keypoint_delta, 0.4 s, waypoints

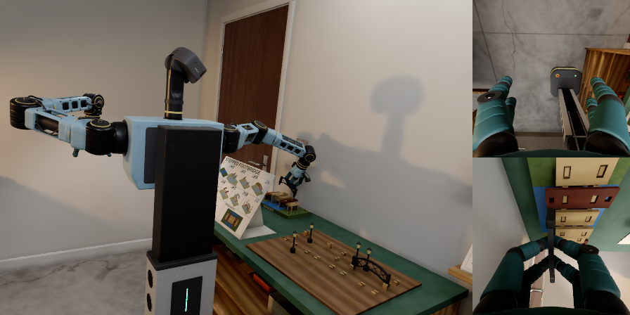R 335 434 1689, -24 87 42, -85 3 -53, 0, tips 17 -2 128, 19 3 128, -19 3 129, -19 -2 129. L -597 288 1369, 0 100 0, 86 0 51, 112, tips 19 66 131, 19 -66 131, -19 -66 131, -19 66 131. Base. Camera 567, 2 18 98, 100 -9 0

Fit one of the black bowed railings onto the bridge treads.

R501495499498500502498500502t501510494i500483489m500488494r500513493 L500500500500500500500500500 B500500500
